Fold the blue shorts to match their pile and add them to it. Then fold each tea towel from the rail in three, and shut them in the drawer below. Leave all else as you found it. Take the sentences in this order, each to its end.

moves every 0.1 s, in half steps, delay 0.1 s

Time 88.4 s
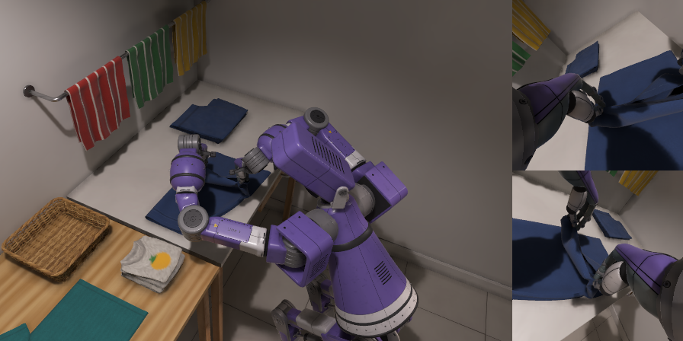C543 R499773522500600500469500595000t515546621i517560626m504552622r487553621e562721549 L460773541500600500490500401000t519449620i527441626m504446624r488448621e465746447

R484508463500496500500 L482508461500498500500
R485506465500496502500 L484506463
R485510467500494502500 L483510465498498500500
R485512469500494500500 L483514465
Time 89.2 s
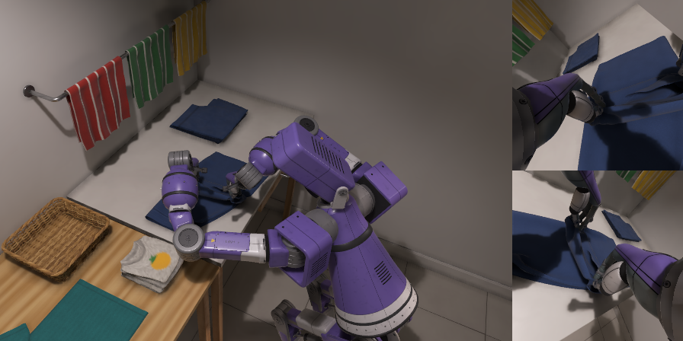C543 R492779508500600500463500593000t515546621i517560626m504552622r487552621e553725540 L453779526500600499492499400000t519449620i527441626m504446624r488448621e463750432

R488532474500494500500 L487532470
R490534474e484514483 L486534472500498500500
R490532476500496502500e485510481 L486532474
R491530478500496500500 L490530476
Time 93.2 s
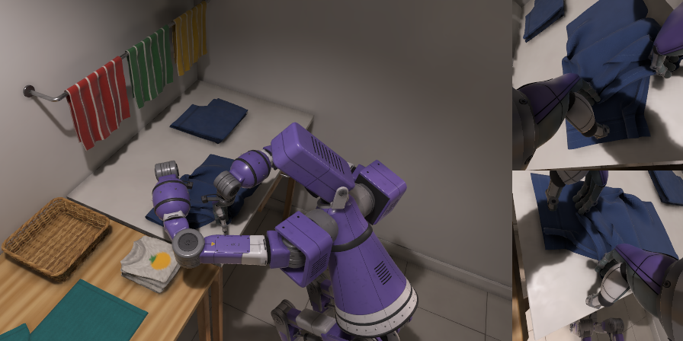C543 R483792485513591461470541586056t514511624i521582625m504582625r487583621e543739529 L442790499493593463484462409056t515489624i521418625m504417625r487417622e463749427

R491500482m500502500 L490500476
R493498483 L489498478
R495480493502500500500t500499500e496476485 L492482487504500499500
R497458504506500503500e503454492 L496462497509500497500
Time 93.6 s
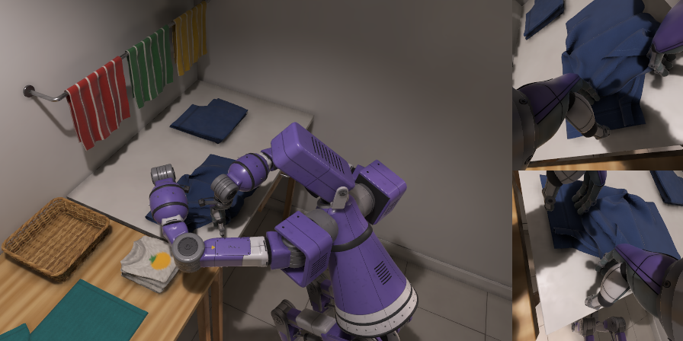C543 R482791481513591461470541586059t515510625i521584625m504584625r487585621e542737526 L440790494493593463484462409059t515490624i521416625m504416625r487415622e464749424

R498446510506500503500e509450495 L499450504510500498500
R500446512506500503500 L499450506512500498500
R498450512506500501500e509460493 L499456504510500498500
R498452510506498501500e510454489 L498456502510500500500
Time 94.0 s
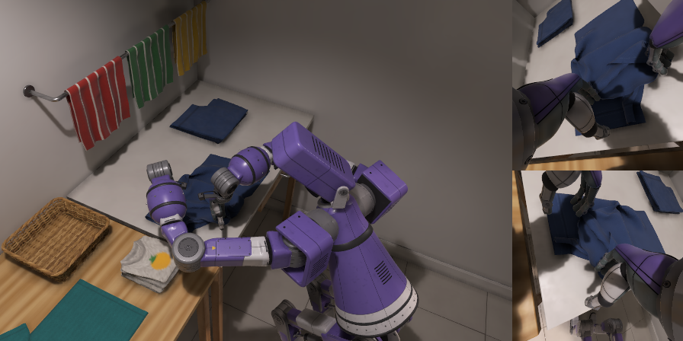C543 R481781484511593465470536588060t515509625i521584625m504584625r487585621e543728524 L440780495495596471483470406059t515490624i521416625m504416625r487415622e464746423

R499470504e509468493 L500470502506500499500
R500488502 L500488500
hold
hold
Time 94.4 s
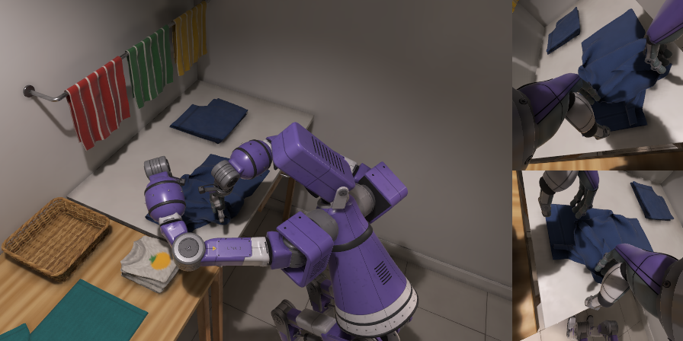C543 R481775485511594467469535588060t515509625i521584625m504584625r487585621e544723523 L440775496496597474483474405059t515490624i521416625m504416625r487415622e464745423

hold
R505500509500502500500 L507500509500502500500
R507502519 L517502519498504502500
R511502534498504500500 L530502531496506501500
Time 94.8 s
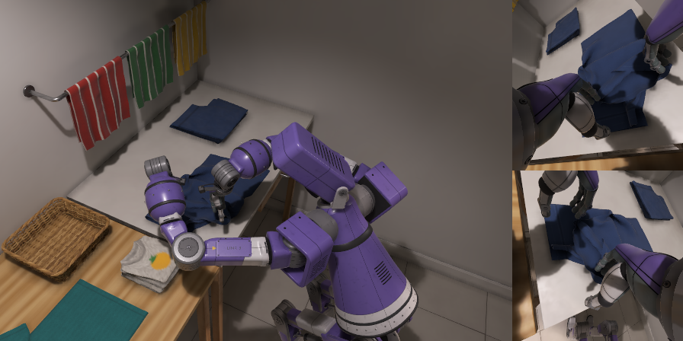C543 R482775486511594467470535589060t515509625i521584625m504584625r487585621e545723524 L441775497496597474482474405059t515490624i521416625m504416625r487415622e464745423

R514502541496506499500 L537502536496506501500
R517502545496506499500 L540502541494508501500
R517504545496506499500 L540504543494510501500
R518504543496506499500 L538504540494510501500e500492538
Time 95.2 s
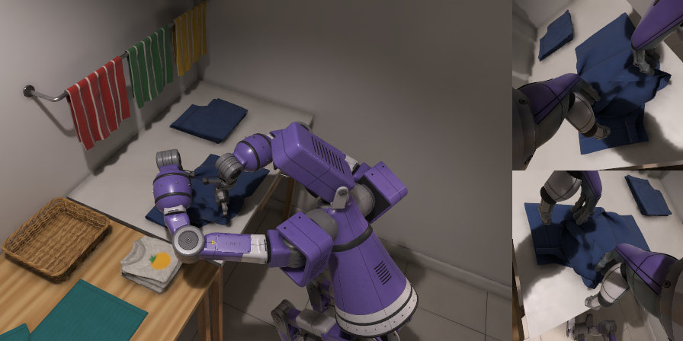C543 R485776494510593465473537589060t515509625i521584625m504584625r487585621e548724531 L448776504493595471478470407059t515490624i521416625m504416625r487415622e463745429

R516506539496506497500 L535504538493508503500
R515508535496506497500 L533506536495508503500
R514510528498506498500 L529508533496510501500
R512510526498506500500 L524510528494510501500
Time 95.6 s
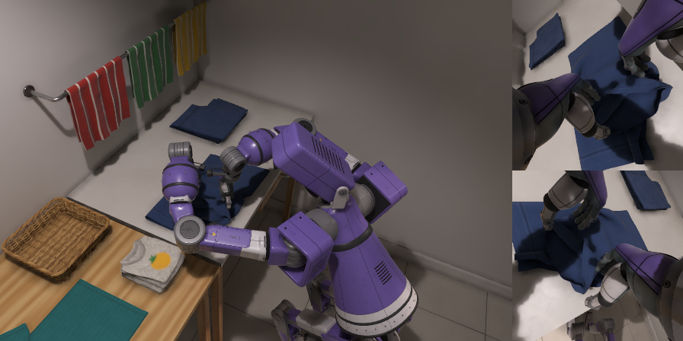C543 R488777502509592461478540589060t515509625i521584625m504584625r487585621e552725539 L455777512489594467472466410059t515490624i521416625m504416625r487415622e464744437

R511514520498504500500 L520512525494508501500
R510524516 L517520523
R508534513e508508513 L515530521
R508540511e508510513 L512542516
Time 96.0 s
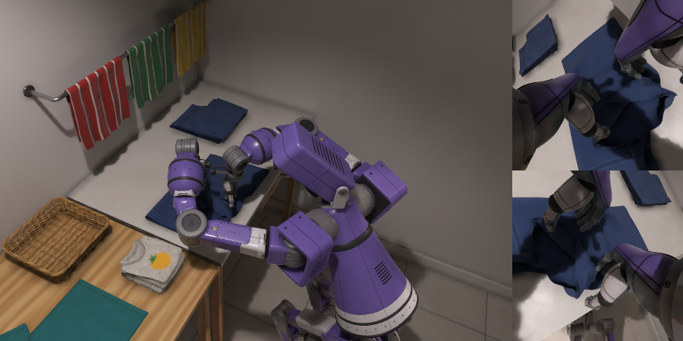C543 R490781506509591460480541589060t515509625i521584625m504584625r487585621e555728543 L460780517487593465468462413059t515490624i521416625m504416625r487415622e464745444

R509540507e506516513 L508546513
R507534505 L505538509
R504524503 L503526507
R502512500 L502514502
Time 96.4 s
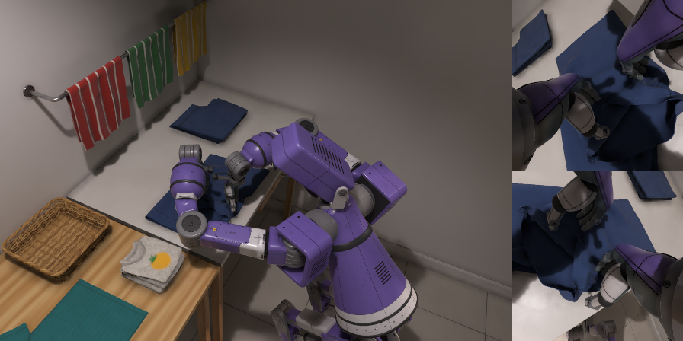C543 R492790508509591460480540589060t515509625i521584625m504584625r487585621e556731546 L461789520487593465468462413059t515490624i521416625m504416625r487415622e464749445

hold
hold
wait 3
Re499490496
Re502468490
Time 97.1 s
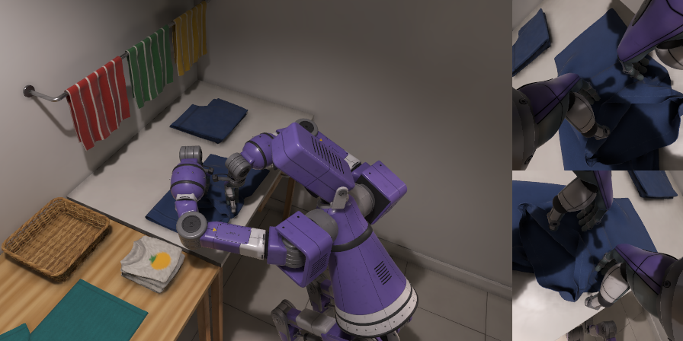C543 R492790508509591460480540589060t515509625i521584625m504584625r487585621e556731546 L461790520487593465468463413059t515490624i521416625m504416625r487415622e465749445

Re506448485
Re503450480
R498498498e501462482 L500500498
R497500495e497490491 L499500496
